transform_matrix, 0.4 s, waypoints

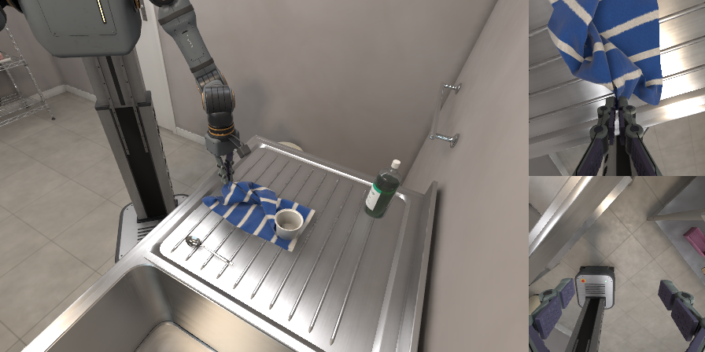R 642 -216 200, 0 0 -100, 0 -100 0, 106. L 465 314 60, 7 3 -100, 47 -88 0, 3. Camera 1059 226 601, -71 24 -67, 28 96 5
right matrix: 1.000 0.000 -0.002 0.642 0.000 -1.000 -0.001 -0.216 -0.002 0.001 -1.000 0.200; gripper: 0.106
left matrix: 0.879 0.471 0.069 0.465 0.470 -0.882 0.033 0.314 0.076 0.003 -0.997 0.060; gripper: 0.003

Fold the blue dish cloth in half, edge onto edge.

right matrix: 1.000 0.000 -0.001 0.642 0.000 -1.000 0.000 -0.216 -0.001 0.000 -1.000 0.200
left matrix: 0.884 0.464 0.060 0.453 0.463 -0.886 0.027 0.321 0.066 0.004 -0.998 0.047; gripper: 0.000
